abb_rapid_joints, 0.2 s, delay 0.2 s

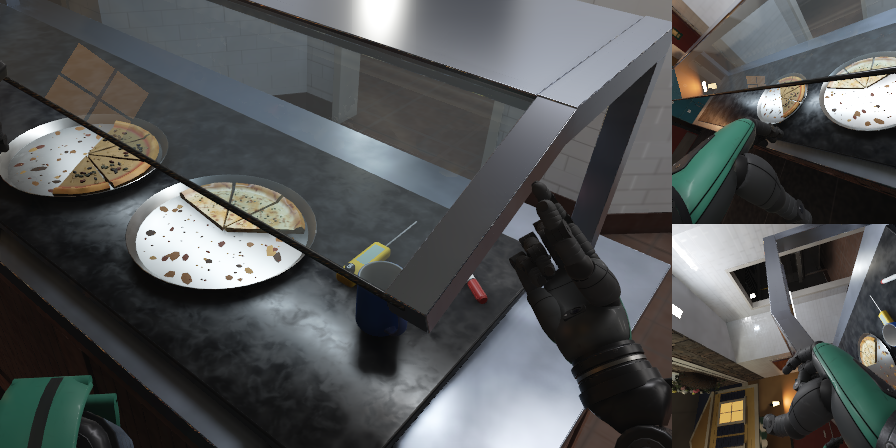R joints 135 126 -52 72 -30 77 -86, 144 -667 425, 47 50 73, 88 -34 -34, 40, tips 15 9 125, 15 84 125, 6 44 75, -10 40 66, -21 39 59. L joints 141 9 -64 87 85 -115 76, 427 -58 301, 0 -1 -100, -100 0 0, 96, tips 15 12 123, 21 -106 124, 4 -106 125, -13 -107 122, -28 -104 102. Torso joints 129. Camera -290 -425 739, 79 -10 -60, -10 -99 4
T_ROB_R: MoveAbsJ [134.5,126.5,-52.3,72.0,-29.7,77.1,-85.9], vmax, fine, tool0;
T_ROB_R: g_MoveTo 39.5;
T_ROB_R: Set_thumb [15.3,9.1,124.7];
T_ROB_R: Set_index [15.4,83.6,125.5];
T_ROB_R: Set_middle [6.3,43.7,74.7];
T_ROB_R: Set_ring [-10.0,39.9,65.9];
T_ROB_R: Set_little [-21.1,39.3,59.4];
T_ROB_L: MoveAbsJ [140.7,8.8,-63.9,86.6,85.3,-115.2,76.4], vmax, fine, tool0;
T_ROB_L: g_MoveTo 96.0;
T_ROB_L: Set_thumb [15.0,12.0,123.1];
T_ROB_L: Set_index [21.1,-105.6,124.2];
T_ROB_L: Set_middle [4.0,-106.2,125.3];
T_ROB_L: Set_ring [-12.6,-106.9,121.5];
T_ROB_L: Set_little [-28.1,-104.4,102.2];
Set_torso [128.9];

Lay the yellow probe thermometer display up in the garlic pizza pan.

T_ROB_R: MoveAbsJ [140.4,131.9,-67.2,78.9,-28.6,60.8,-79.5], vmax, fine, tool0;
T_ROB_R: Set_thumb [15.4,9.0,124.7];
T_ROB_R: Set_index [15.4,83.8,125.5];
T_ROB_R: Set_middle [7.0,43.7,74.3];
T_ROB_R: Set_ring [-10.0,40.0,65.5];
T_ROB_R: Set_little [-21.6,39.2,59.4];
